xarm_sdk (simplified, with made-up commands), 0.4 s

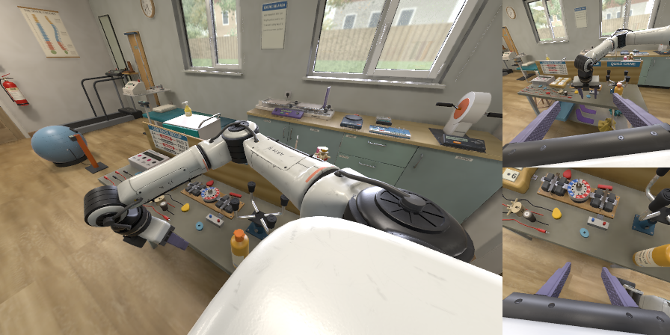R 486 -205 115, 7 -33 -94, -98 -19 0, 75. L 402 69 322, 30 -89 -35, -94 -34 6, 128. Base. Head -58 34. Camera 115 -75 598, 44 -70 -56, -85 -53 0
right.set_servo_cartesian([486.3, -205.3, 115.2, -179.8, -19.9, -79.1])
right.set_gripper_position(495)
left.set_servo_cartesian([402.3, 69.3, 322.1, 170.5, -69.5, -61.1])
left.set_gripper_position(850)
base.move(0.0, 0.0, 0.0)
head.move(-58.0, 34.0)

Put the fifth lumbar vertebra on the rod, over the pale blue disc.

right.set_servo_cartesian([487.2, -205.6, 114.6, -180.0, -19.9, -79.1])
left.set_servo_cartesian([403.4, 69.2, 321.5, 170.2, -69.4, -61.0])
base.move(85.0, -2.2, -2.4)
head.move(-57.9, 34.1)
